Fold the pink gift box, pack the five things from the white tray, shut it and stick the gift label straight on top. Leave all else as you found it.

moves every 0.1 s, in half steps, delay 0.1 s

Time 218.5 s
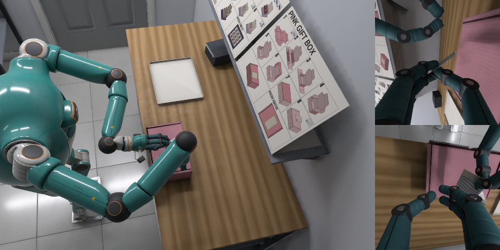C559 R510781377494598516464483592004t500489645i512510647m488510647e462747320 L498781396595526520475597495000t500503642i512495646m488496645e441761459

L500460498501500492500
L502460500501500494500t500499504m500501500
L500476500t500493502
L500494500500498498500t500493502i500501500
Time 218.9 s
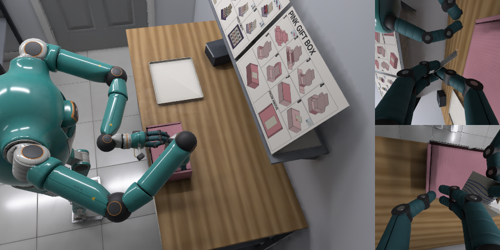C559 R510781377494598516464483592004t500489645i512510647m488510647e462747320 L498773396595521521479598496000t500506643i512497645m488498645e442758458

Lt500492501
Lt500494500m500504498
Lt500497499i500502499m500504498
Lt500500499i500502499m500502499
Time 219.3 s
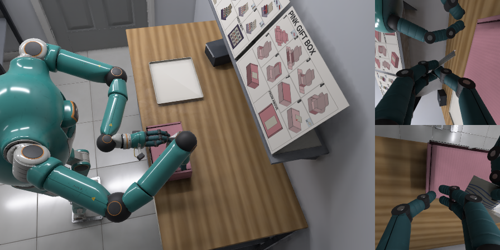C559 R510781377494598516464483592004t500489645i512510647m488510647e462747320 L498773396595521521480598496000t500502646i512494647m488495646e442758458

Lt500502499i500500499m500500499
Lt500503499i500499499m500498500
Lt500504500i500497500m500496500
Lt500505500i500496500m500495500
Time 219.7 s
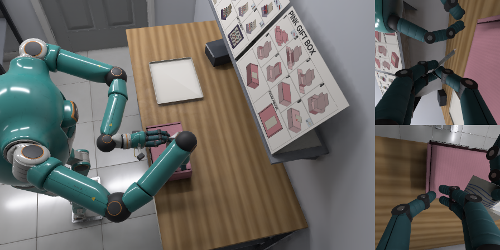C559 R510781377494598516464483592004t500489645i512510647m488510647e462747320 L498773396595521521480598496000t500505645i512493646m488494646e442758458

Lt500504500m500497500
Lt500503500m500499500
Lt500502500i500500499
Li500501500
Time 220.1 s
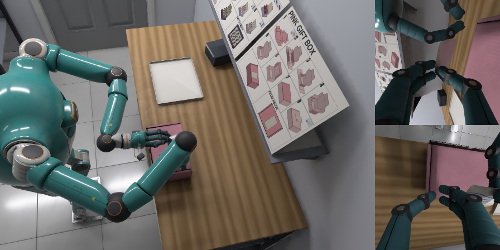C559 R510781377494598516464483592004t500489645i512510647m488510647e462747320 L498773396595521521480598496002t500509646i512490646m488490646e442758458

hold
hold
L493510507500502500500t500500499
L487520514e499506516
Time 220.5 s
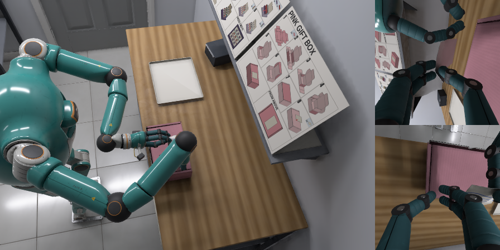C559 R510781377494598516464483592004t500489645i512510647m488510647e462747320 L498773396596521521480598496003t500510646i512490646m488491646e442758458

L488526512e500508512
L491526507
L493530503
L494528501t500499500
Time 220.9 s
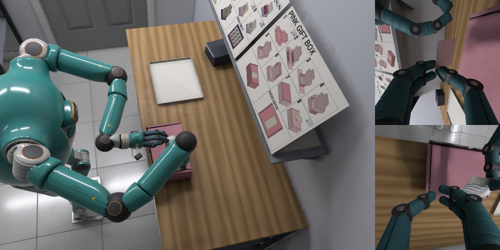C559 R510781377493598516464483592004t500489645i512510647m488510647e462747320 L495779398596521520480598496002t500510645i512491646m488491646e442760461

L494534499
L496532499t500499501
L500520500
hold
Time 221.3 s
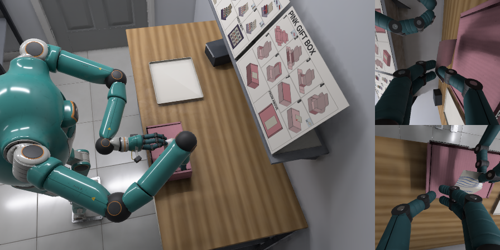C559 R510781377494598516464483592004t500489645i512510647m488510647e462747320 L494785398596521520480598496002t500509645i512491646m488491646e440764460

L500500500
hold
hold
hold
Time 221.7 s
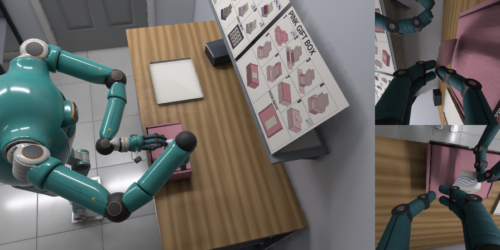C559 R510781377494598516464483592004t500489645i512510647m488510647e462747320 L494786398596521520480598496001t500509646i512491646m488491646e440765460

hold
L500498500
hold
hold
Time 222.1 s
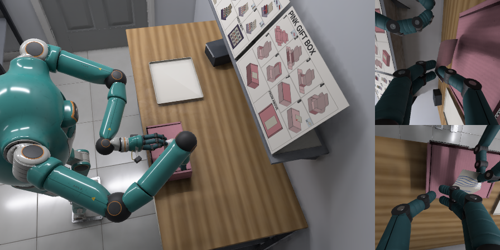C559 R510781377494598516464483592004t500489645i512510647m488510647e462747320 L494785398596521520480598496001t500509646i512491646m488491646e440765460

hold
L500504502t500500499
L497508504
L497508504
L498508502
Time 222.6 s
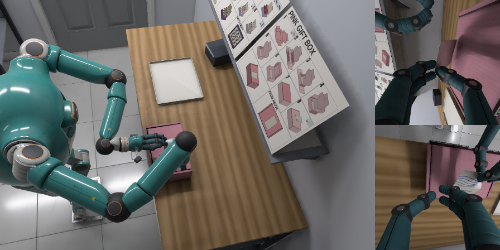C559 R510781377494598516464483592004t500489645i512510647m488510647e462747320 L494786399596521520480598496001t500509645i512491646m488491646e440765461

L500508500
L498508500
L496510499500500502500
L492512499499500504500t500500501
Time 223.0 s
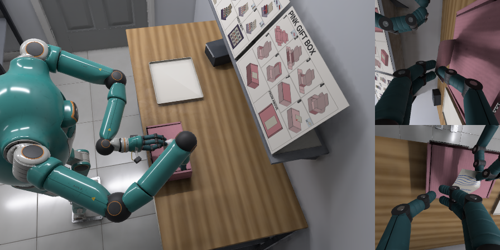C559 R510781377494598516464483592004t500489645i512510647m488510647e462747320 L494788399596521520480598496001t500509645i512491646m488491646e440766461

L490516498499500506500e498500500
L490516498499500508500
L490516496498500510500
L490520498498500514500
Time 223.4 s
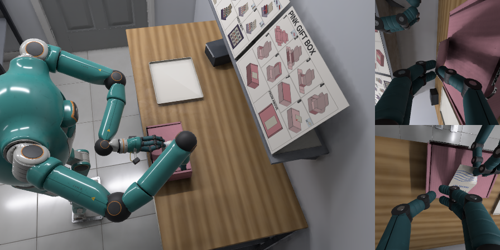C559 R511781377494598516464483592004t500489645i512510647m488510647e462747320 L492791399595525520476597495002t500509646i512491646m488491646e439767461

L492516499496500513500
L494514499496500513500
L496512499498500514500
L498510500498500514500
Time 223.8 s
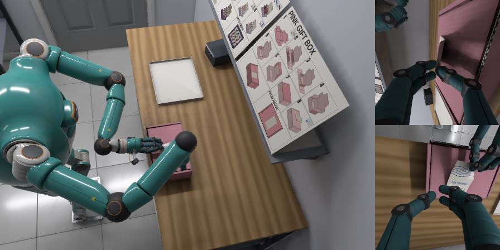C559 R510781378493598516464483592004t500489645i512510647m488510647e462747320 L490795398592535519466594493002t500509646i512491646m488491646e439769461

L500506500
Lt500500499
hold
hold
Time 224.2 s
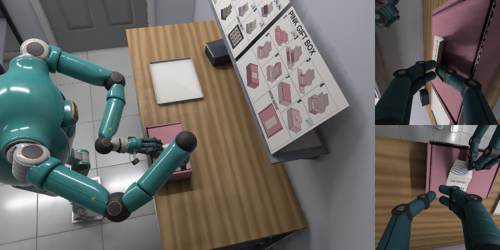C559 R510781377494598516464483592004t500489645i512510647m488510647e462747320 L490797398589541519460591492002t500509646i512491646m488491646e438770461

hold
hold
R508528499500498500500
R516556501
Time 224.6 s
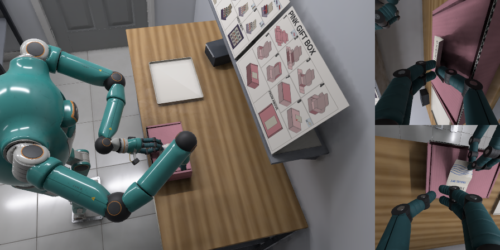C559 R511781377494598516464483592004t500489645i512510647m488510647e462747320 L490797398589540519460591492002t500509645i512491646m488491646e438770461

R514564500 Lt500500501
R510554500 L500500500
R504548501500500498500
R502542500 L500498500
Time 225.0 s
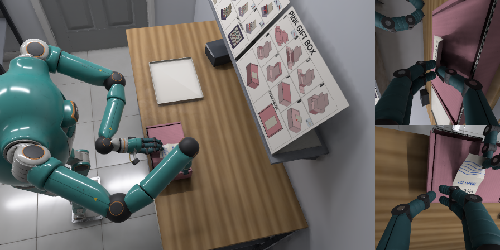C559 R513793377493598516463483591004t500489645i512510647m488510647e462752321 L490797398589540519460591492002t500509645i512491646m488491646e438770461

R500534500 L502492500501500494500
R500528500 L504486501504500489500
R500516500 L504484501504500487500
L506482501502500486500
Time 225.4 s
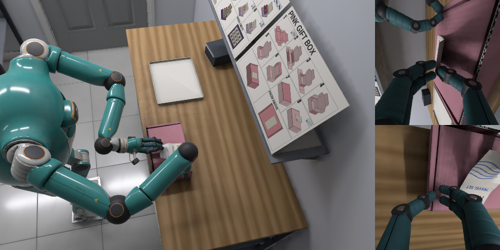C559 R514801378494599516463483591003t500490645i512510647m488510647e461756320 L490795398591536519464593493002t500509646i512491646m488491646e439769461

Rt500498501 L508484501502500486500
Rt500497502 L510482504502500486500t500500499
Rt500496502 L510482502502500490500e506484499
L510482502501500492500
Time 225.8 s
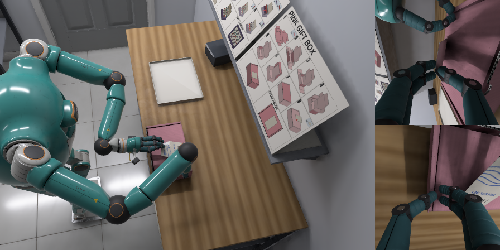C559 R514801377494599516463483592002t500491644i512510647m488510647e461756320 L492791399594526520474597495002t500509646i512491646m488491646e439768461

L510482502501500494500
Rt500495503 L510484502501500496500
L508484501
Rt500494503 L506484501500500498500
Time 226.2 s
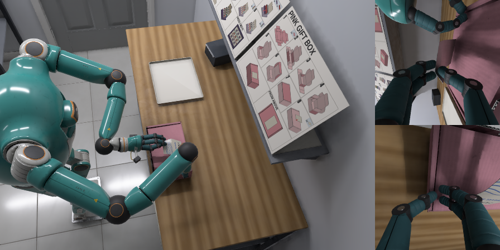C559 R514801377494599516463483591002t500491644i512510647m488510647e461756320 L494787399596522520479598496002t500509645i512491646m488491646e440765461

L504484501
L504486501t500500501
Rt500493503 L504488501
L502488500
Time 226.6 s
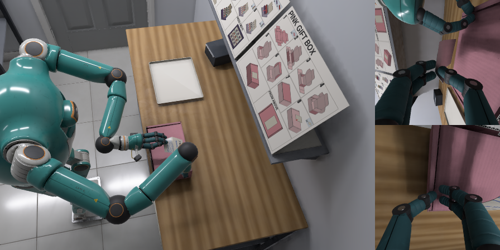C559 R514801377494599516463483591003t500490645i512510647m488510647e461756320 L494783399596521520480598496002t500509645i512491646m488491646e441763461

L502492500
hold
Rt500493502
hold
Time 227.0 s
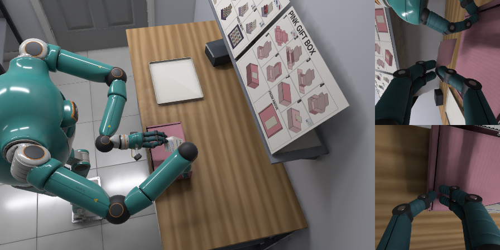C559 R514801378494599516463483591003t500490645i512510647m488510647e461756320 L495782399596521520480598496002t500510646i512491646m488491646e441763462

Lt500499499
Rt500493503 L498504498500496500500
L495508495500490500500
L495512493502490500500
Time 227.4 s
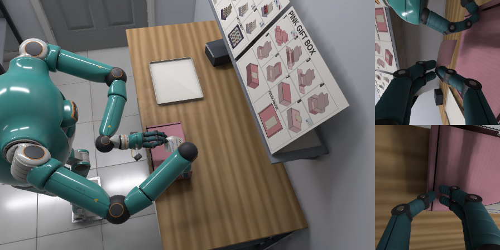C559 R514801378494599516463483591004t500489645i512510647m488510647e461756320 L494782399596521521480598495001t500509645i512491646m488491646e441763461

L497514495502494500500
L498516498500496500500
L500516500
Rt500493502 L502514500t500501500
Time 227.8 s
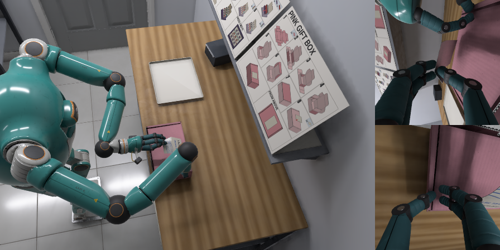C559 R514801378494599516463483591004t500489646i512510647m488510647e461756320 L493785398594520527480598495001t500509645i512491646m488491646e440765457

L500512500
L500512500
L498514498500500502500e500500498
Rt500493503 L494516497499500504500
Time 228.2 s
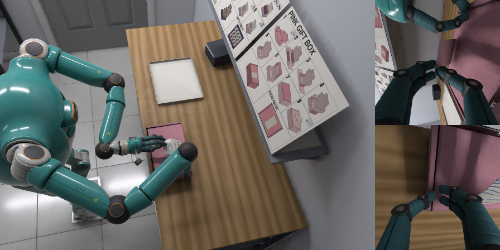C559 R514801378494599516463483591004t500489645i512510647m488510647e461756320 L493787398594520527480598495002t500509645i512491646m488491646e439767457

L490516496499500506500
L489520496496500511500
L489520496496500513500
L492520497495500515500t500499501
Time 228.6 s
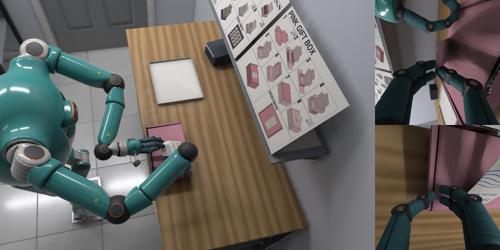C559 R514801378494599516463483591005t500488645i512510647m488510647e461756320 L491791398593526527475597493002t500509645i512491646m488491646e439768456

L494518497495500515500
L496516499495500515500
L498514500496500513500
L500508500499500508500
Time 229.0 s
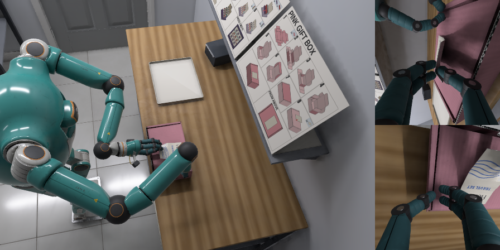C559 R514801378494599516463483591005t500488645i512510647m488510647e461756320 L489795397589537525464593490001t500509646i512491646m488491646e438770457

L500502498499500504500t500500499
hold
L502500500
Lt500501500
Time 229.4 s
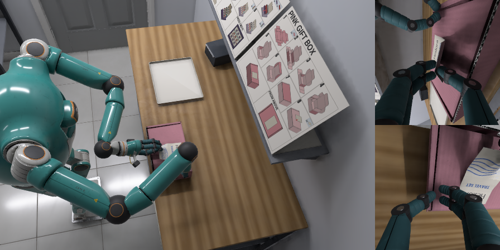C559 R514801378494599516463483591005t500488645i512510647m488510647e461756320 L489796397588541525461591489001t500509645i512491646m488491646e438771457

hold
hold
hold
hold
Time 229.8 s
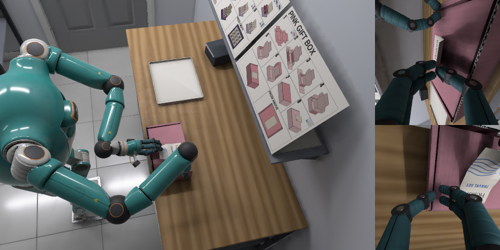C559 R514801378494599516463483591005t500488645i512510647m488510647e461756320 L489796397588541525461591489001t500509645i512491646m488491646e438771457

R502494502
R503478507
R502474514t500497501
R500480526t500504499
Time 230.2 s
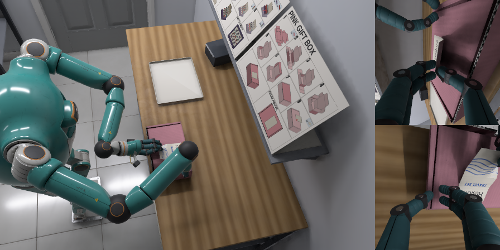C559 R514799378494599516463483591010t500483648i512510647m488510647e461755321 L489797397588541525461591489002t500509645i512491646m488491646e438771457

R498490548t500506498
R497496566
R496498570
R495500564
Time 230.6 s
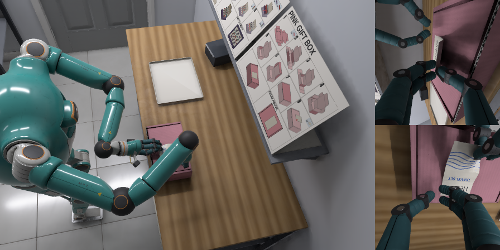C559 R514796388494599516463483591006t500487646i512510647m488510647e464754328 L489796397588541525461591489002t500509645i512491646m488491646e438771457

R493510550
R492520533
R495524517e501506508 Lt500499500
R497526508
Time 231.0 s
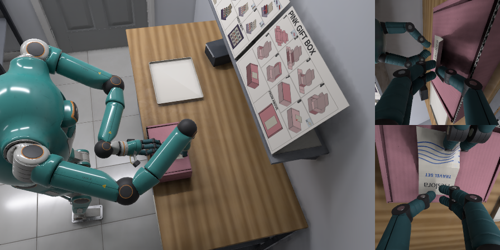C559 R512797399494599516463483591005t500488646i512510647m488510647e466756336 L489796397588541525461591489002t500509645i512491646m488491646e438771457

R499522504
R500520502
R500516500t500499500 L500502500500500502500
R498514500
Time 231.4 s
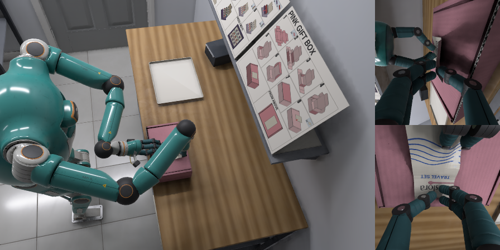C559 R512801400494599516463483592003t500490645i512510647m488510647e466757336 L489796397588541525461591489002t500509645i512490646m488491646e438771457

R492514501 L500502500499500504500
R484512499t500496502 L500504500499500506500
R472512495 L500504500499500506500
R465512492t500494503 L500502500499500504500
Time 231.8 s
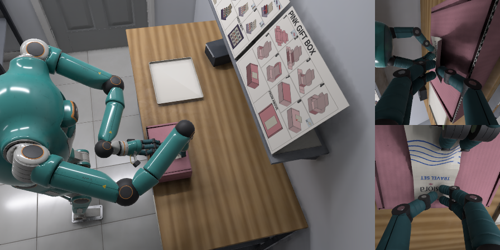C559 R511801401495599516463483591001t500492644i512510647m488510647e466757335 L489797397587543525458590488001t500509645i512490646m488491646e437771457

R467510490
R475512492t500493504
R485516495t500492504
R490520496 Lt500500499
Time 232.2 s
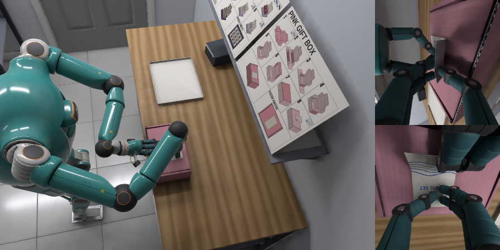C559 R505801399495599516463483591001t500492644i512510646m488510647e464759330 L489797397586545525457589488001t500509645i512490646m488491646e437771457

Rt500491504
Rt500490504
Rt500489505
Lt500499500
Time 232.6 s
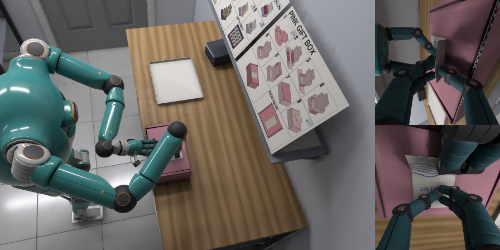C559 R505801399495599517463483591001t500492644i512510646m488510647e464759330 L489798397586545525457589488002t500510645i512491646m488491646e437771457

Rt500488505 Lt500505500i500496500m500496500
Rt500487505 Lt500509500i500494500m500494500
Lt500510500i500494500
Rt500486505 Lt500508501m500496501
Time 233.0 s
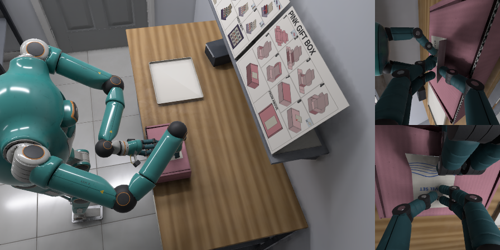C559 R505801399495599517463483591001t500491644i512510646m488510647e464759330 L489797397586545525457589488008t500513645i512488646m488488646e437771457

Rt500486506 Lt500506501
Rt500486506
Rt500485506 L502502500m500499500
L496502499t500502501
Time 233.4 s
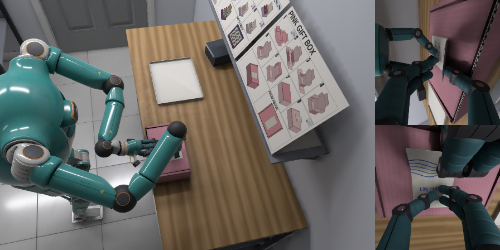C559 R505801399495598517463483591002t500491645i512510646m488510647e464759330 L489797397586545525457589488018t500519645i512484646m488484647e437771457

Rt500485505 L489502496t500501501
Rt500484505 L483502495
L483500495e500498498
L481500495500500500500t500499500e501496496
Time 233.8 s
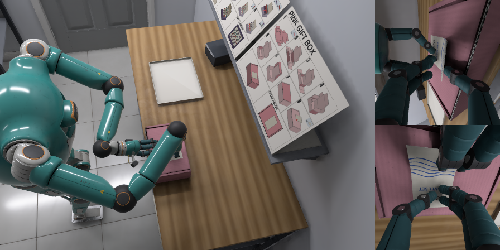C559 R505801399495598517463483591003t500490645i512510646m488510647e464759330 L486797397586545525456589488019t500520646i512484646m488484647e437772457

Rt500484505 L479498494t500498500
L475498494
L477500494t500498500e503490492
L485500495e505484495
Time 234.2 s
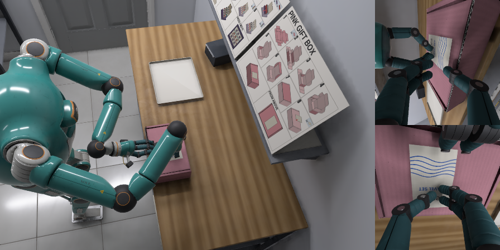C559 R504801400495598517463483591003t500490645i512510646m488510647e464759330 L481797396586545524456589488017t500519646i512484646m488484647e437772456

hold
hold
hold
Rt500485504
hold
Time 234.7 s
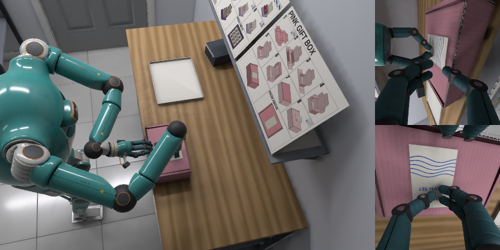C559 R504801400495598517463483591003t500489645i512510646m488510647e464759330 L479797395586545524456589488016t500517646i512484646m488484647e437770455

L504502499
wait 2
Rt500486505
hold
L497502504500504498500
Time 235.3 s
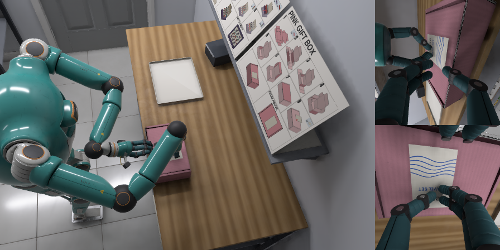C559 R504801400495598517463483591004t500489644i512510646m488510647e464759330 L479797395586545525456589488016t500517646i512484646m488484647e437770455

L474506534502518490500
R495520493 L449510570503534480500
R495518495t500486506 L444516578501536480500e505496611
R495516495 L458524558500526486500
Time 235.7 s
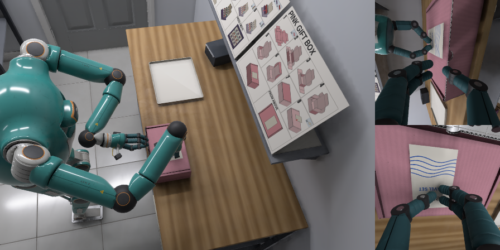C559 R504801400495598517463483591003t500489644i512510646m488510647e464759330 L472799405593536509464593496016t500517646i512484646m488484647e438771467

R495516493 L476532532502516490500
L490546512
R495516491 L499548504
Rt500488504 L508538501e494512501
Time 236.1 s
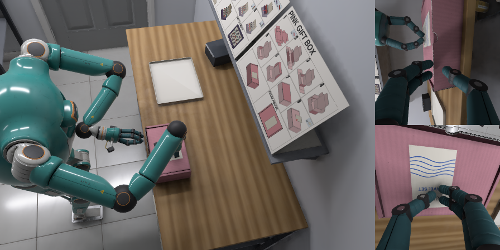C559 R504801400495598517463483591004t500489646i512510646m488510647e464759330 L467807411595531500469595500016t500517646i512484646m488484647e437772479

R495516491 L514524502e499500504
R490516490 L518514503
R476516488 L520508503
R458516485t500489503 L518502503
